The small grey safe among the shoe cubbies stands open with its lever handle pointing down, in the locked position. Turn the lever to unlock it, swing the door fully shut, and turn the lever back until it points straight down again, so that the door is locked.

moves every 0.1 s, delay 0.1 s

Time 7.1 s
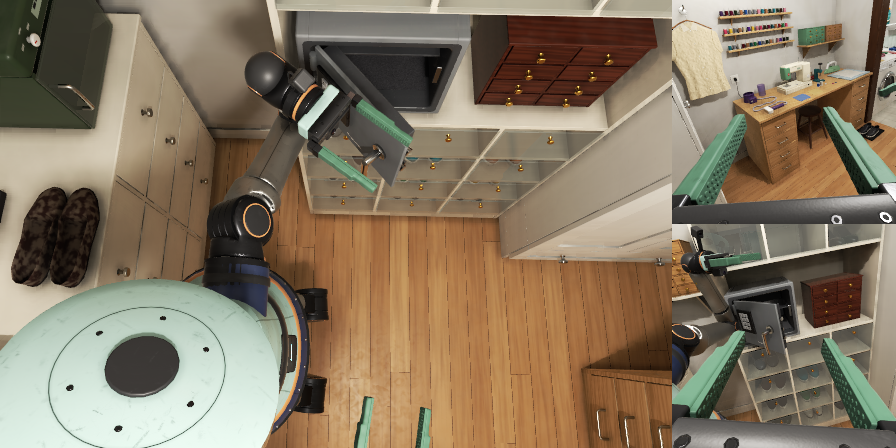C575 R524673232518508598595526481080e493725134 L522651316580507441440503420080e480715372

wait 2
L500501502
L500503504500499501500
L500504506500498503500e492500503
L500506509499497504500e487500504
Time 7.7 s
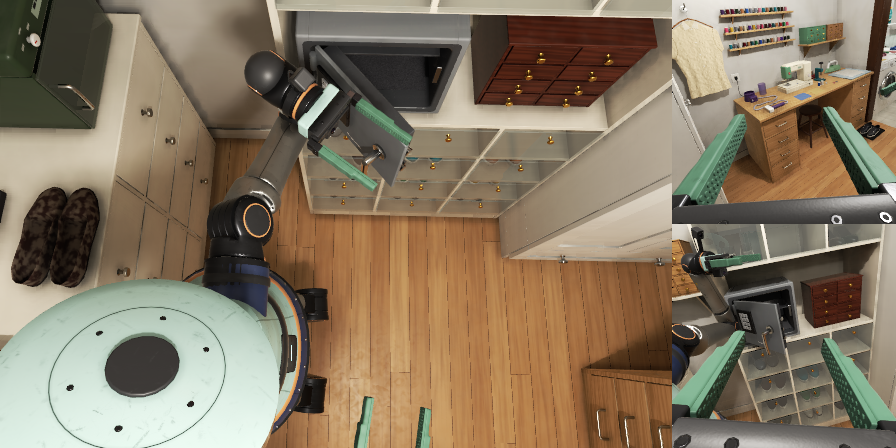C575 R524673232518508598595526481080e493725134 L522652318581508442442502419080e478715373

L500507511499496505500e487501504
L500509512500496505500e487499503
L499510513501495506500e485500504
L498510514501495506500e484498504
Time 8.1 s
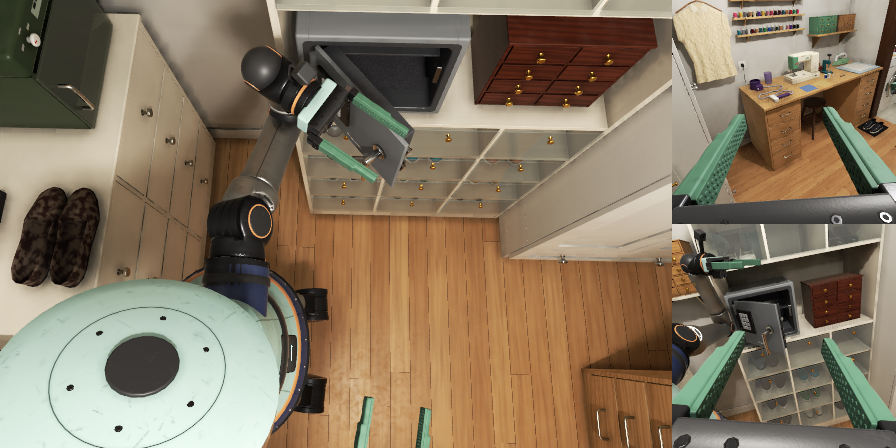C575 R524673232518508598595526481080e493725134 L522656323584514447447497415080e472715374

L497510514501494507500e482497505
L497511514501494508500e480495505
L495510513502495508500e480493505
L495510512503495508500e481491505
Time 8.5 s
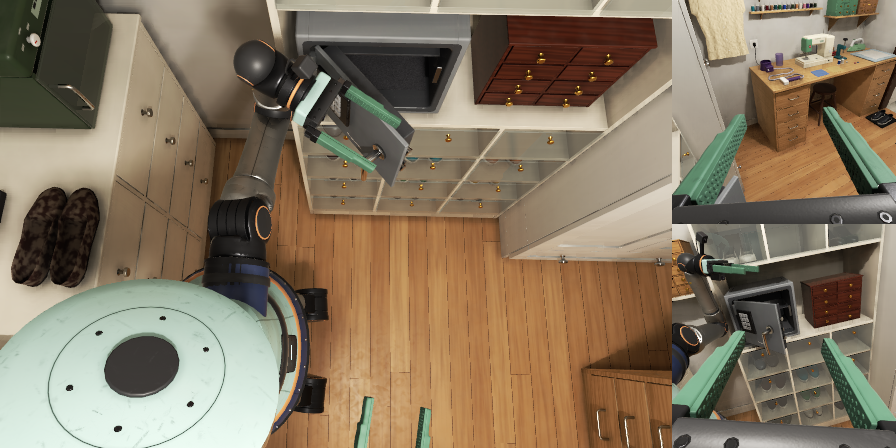C575 R524673232518508598595526481080e493725134 L520660329586525455455493411080e464714376

L495509510503495508500e483489504
L494508508503495508500e483488504
L494507507504496508500e487485503
L494507504504497508500e488486503
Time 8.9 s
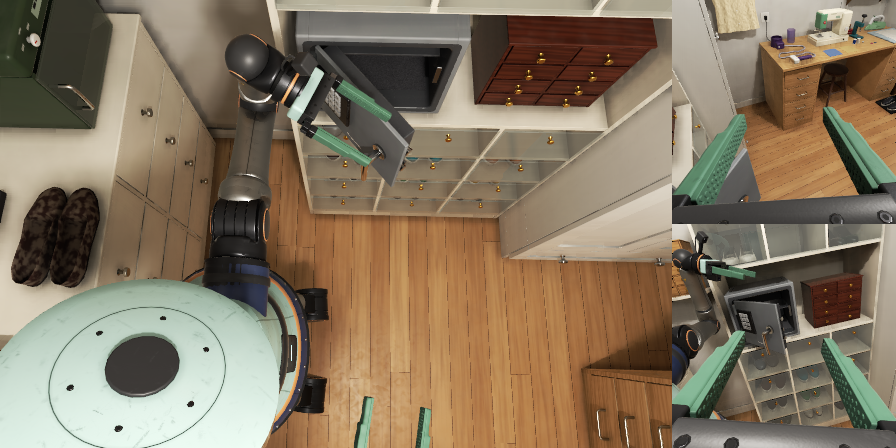C575 R524673232518508598595526481080e493725134 L518664333585537462462493408080e457709378

L495506502504497508500e490483502
L495505501505498508500e495482502
L495504499505499507500e496484502
L497504498504500507500e497486502
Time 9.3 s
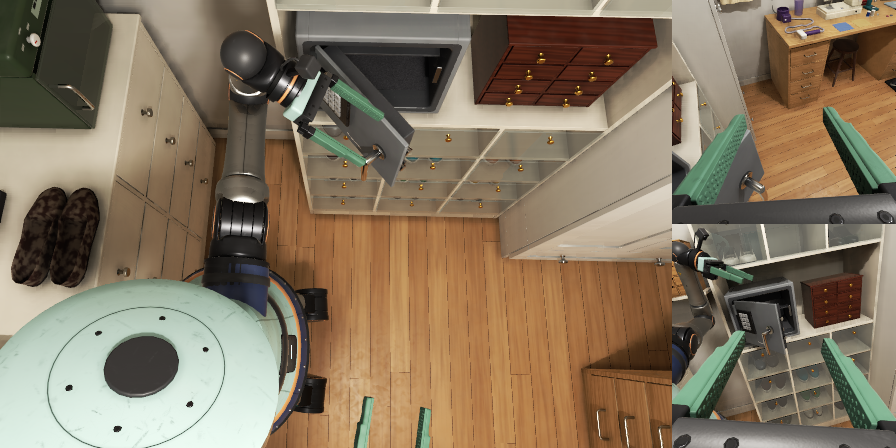C575 R524673232518508598595526481080e493725134 L515666333581549468466495406080e454702379

L497503497504500507500e499486502
L497503496503501506500
L498503496503501505500
L499503496503501505500
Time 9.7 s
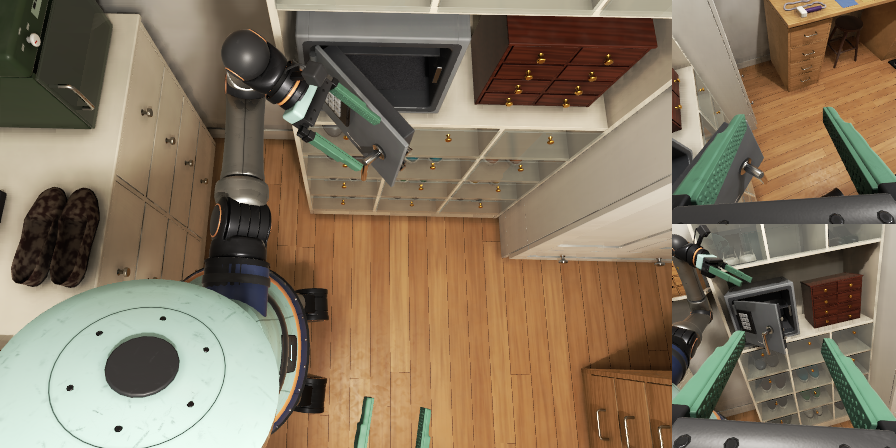C575 R524673232518508598595526481080e493725134 L514668332576558470466496406080e455696379

Re500499500 L499503496502501504500e501491500
L499502497502501503500e500494500
L499502498501501503500
L499501498501501502500
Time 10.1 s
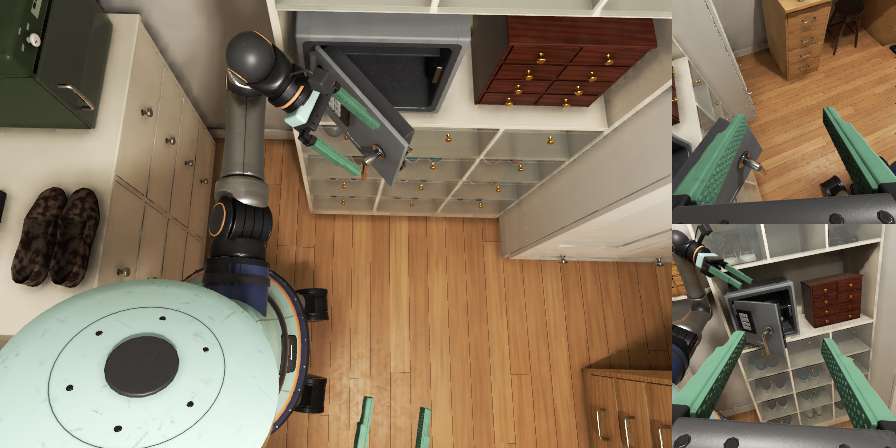C575 R524673232518508598595526481080e493725134 L514669331572563471464497407080e456693379

hold
L500500499
hold
hold
hold
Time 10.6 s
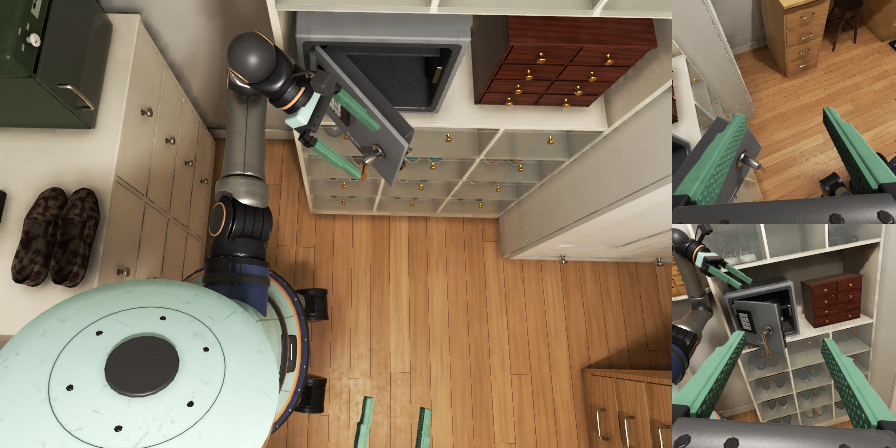C575 R524673232518508598595526481080e493725134 L514669330571564471464497407080e456693379

hold
L500500499500501501500
L501499498
L501499496500501500500
L502499495501502500500
L502498494501502500500
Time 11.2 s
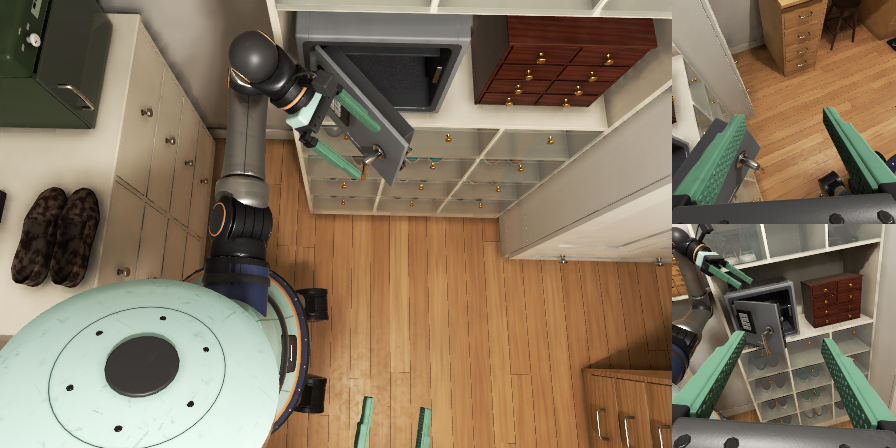C575 R524673232518508598595526481080e493725134 L514669329570564470462497407080e457692379

L502497493501502500500
L501497492501502500500
L502497491501502500500
L502497491502502500500
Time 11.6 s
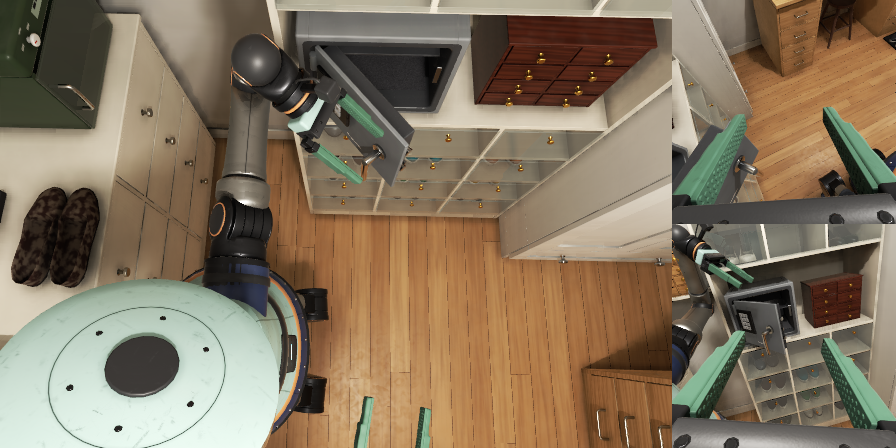C575 R524673232518508598595526481080e493725134 L515668326569565469459499409080e460689379

L502496491503502500500e505490498
L501495491503501500500e502488498
L500495490503501500500e500486498
L500495491503500500500e499486498
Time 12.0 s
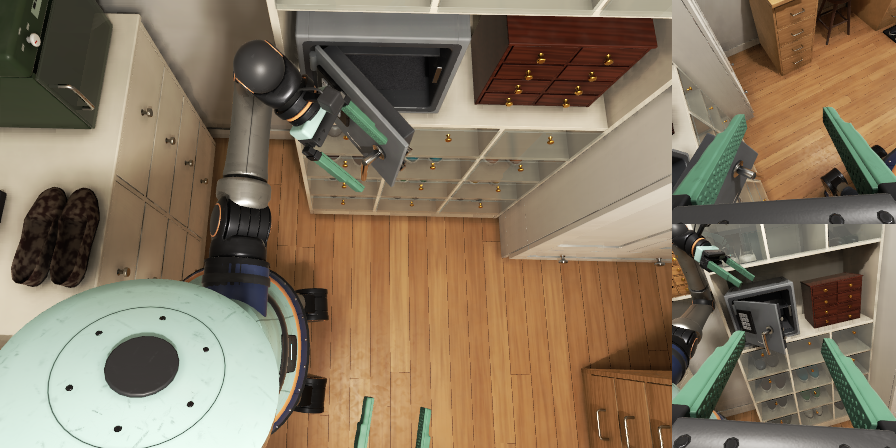C575 R524673232518508598595526481080e493725134 L516666322568567470457503410080e461683378

L500495493504499500500e499484497
L499495495504498500500e495484497
L499495496504497500500e493486498
L498495498504496500500e490485497
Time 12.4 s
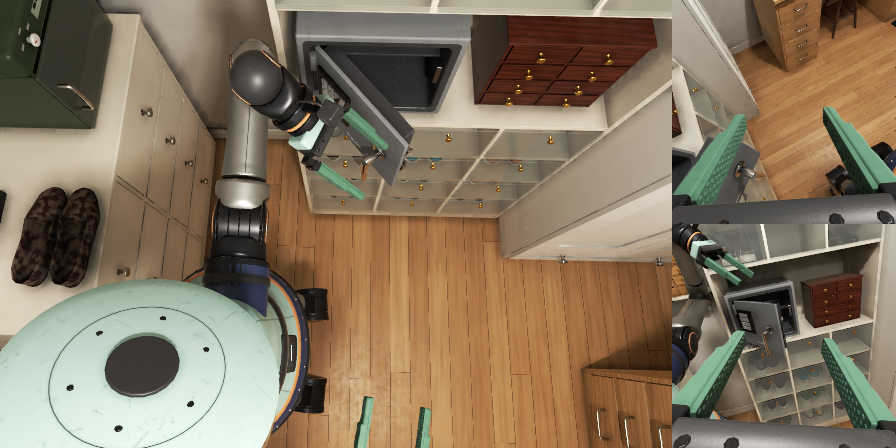C575 R524673232518508598595526481080e493725134 L516664319568568475459508409080e459676377

L498495500503495500500e488485496
L497494503503495499500e486487496
L497495505502494499500e484489496
L496495507501492499500e481491496
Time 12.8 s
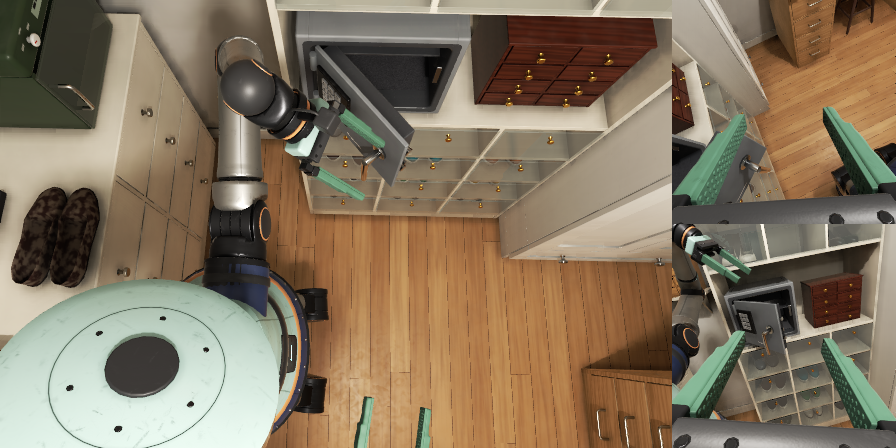C575 R524673232518508598595526481080e493725134 L515661319570569483466513407080e453671375

L495495510501492499500e480492495
L495495512500492499500e479494495
L494495513499491499500e478495495
L493496514499491499500e478497495
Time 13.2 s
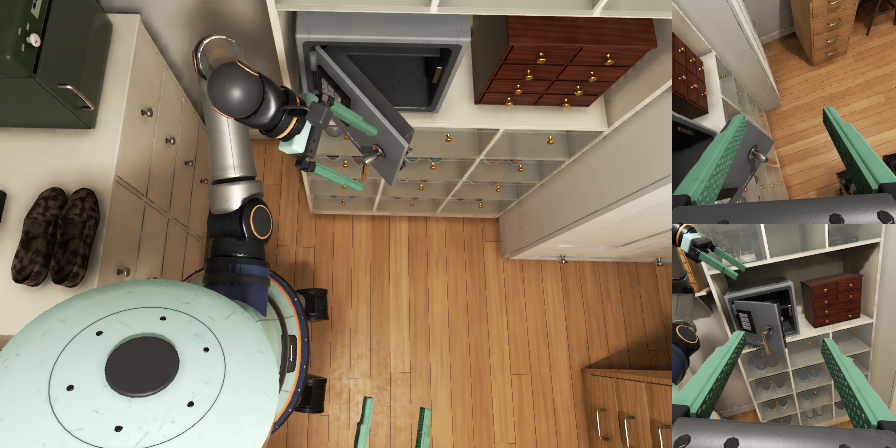C575 R524673232518508598595526481080e493725134 L513659324573568493478513403080e444668373

L493497514498491499500e480499495
L493497515497491498500e479502495
L492498515497492498500e479505496
L491499515497492498500e481506496
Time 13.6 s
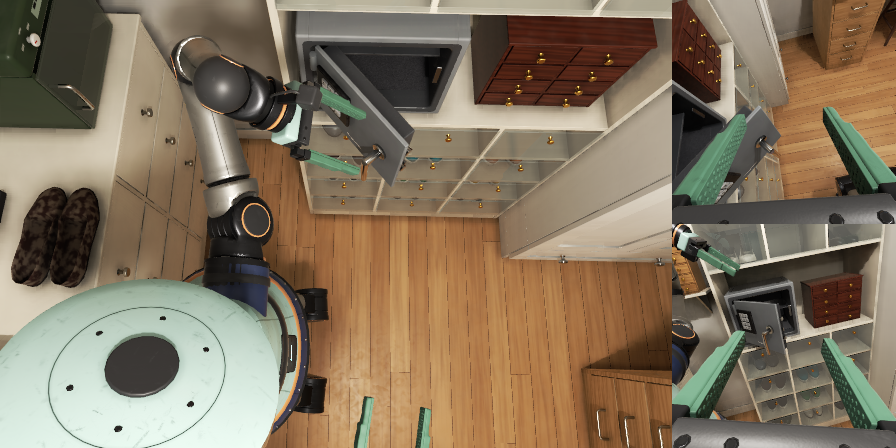C575 R524673232518508598595526481080e493725134 L510658330575566500491510401080e435669371

L492499514496493499500e483505496
L494499512496494499500e484505496
L494500511497494498500e486507497
L494501510497495499500e489506497
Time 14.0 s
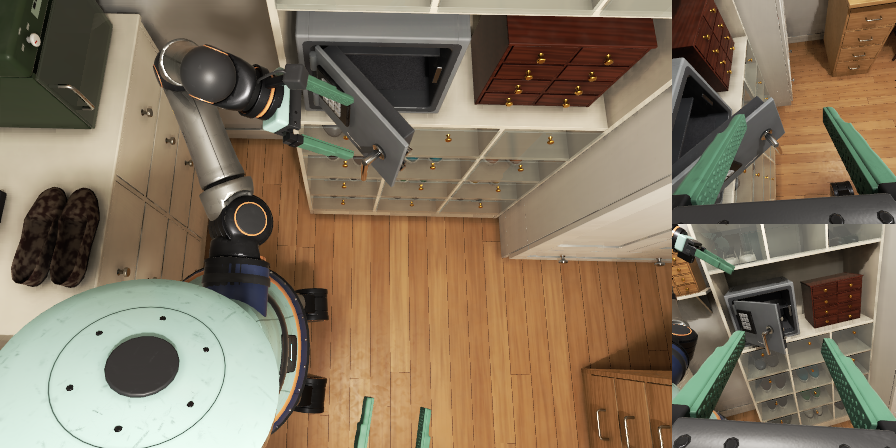C575 R524673232518508598595526481080e493725134 L506658336576565504501504400080e428672370

L495500508497496499500e491505498
L496500507498497499500e493504498
L497500505499498499500e494503498
L499500503499499500500
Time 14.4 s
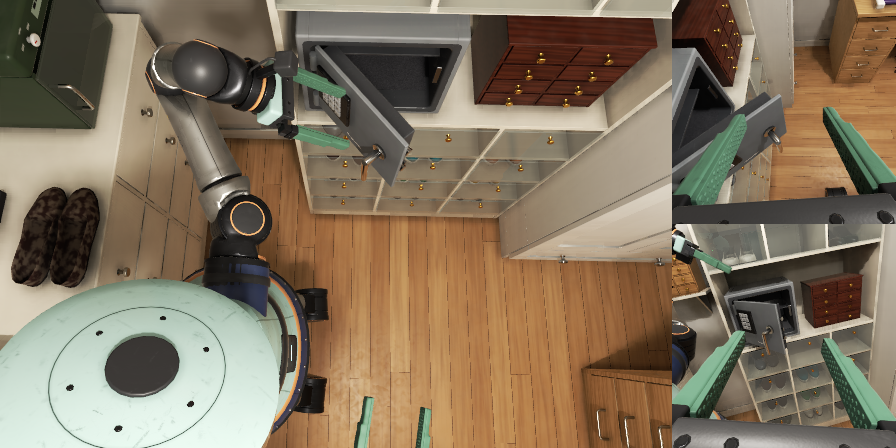C575 R524673232518508598595526481080e493725134 L504658339577564506507501400080e425674369

hold
L500501500
hold
hold
hold
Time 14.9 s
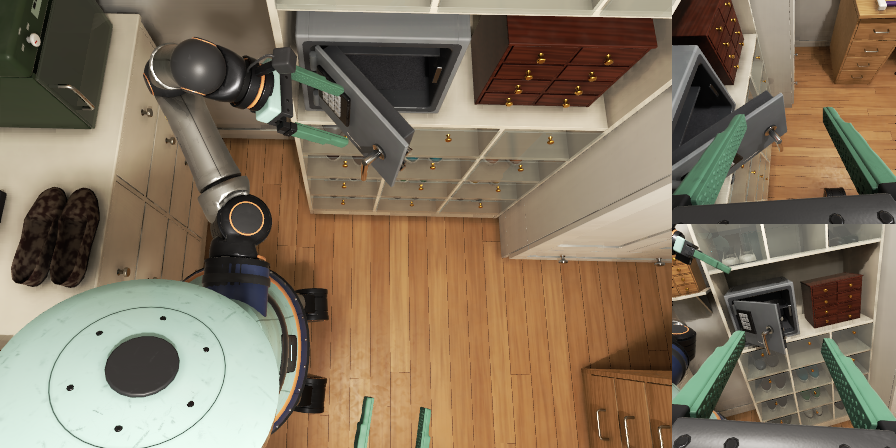C575 R524673232518508598595526481080e493725134 L504658340577564506507500400080e425674369

R500502500 L500502500
R500506500e500506500 L500506500e500506500
R500511500e501511500 L500511500e500510499
R500515500e501515500 L500514500e499514499
R500518500e500518500 L500518500e500518500
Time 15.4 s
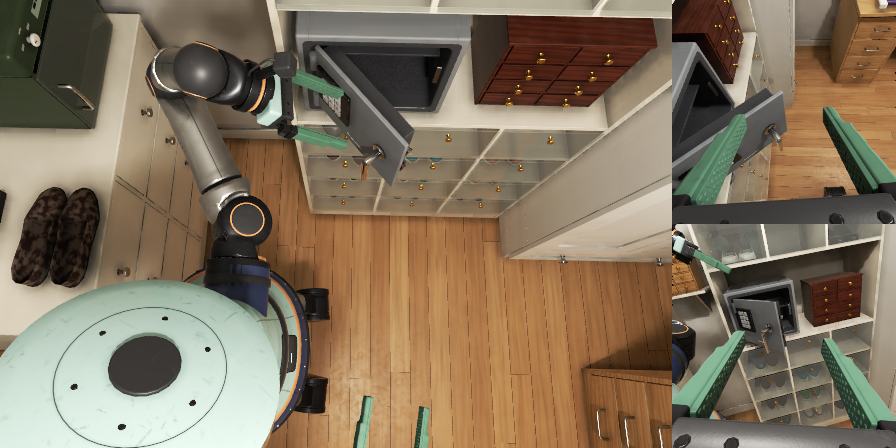C575 R524677232518508598595526481080e493729134 L504661340577564506507500400080e425679369

R500522500e499522500 L500522500e501522501
R500526500e497525500 L500526500e501525502
R500524500e498524500 L500525500e501524502
R500521500e500521500 L500521500e500521500
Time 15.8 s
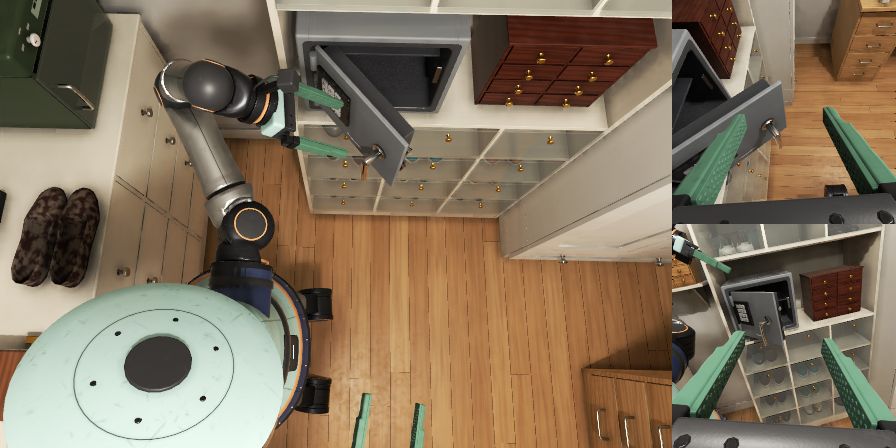C575 R524687232518508598595526481080e492740134 L504672340577564506507500400080e425689369

R500521500e500521500 L500521500e500521500
R500521500e500521500 L500520500e500520500
R500520500e500520500 L500520500e500519500
R500519500e501519500 L500520500e499519499
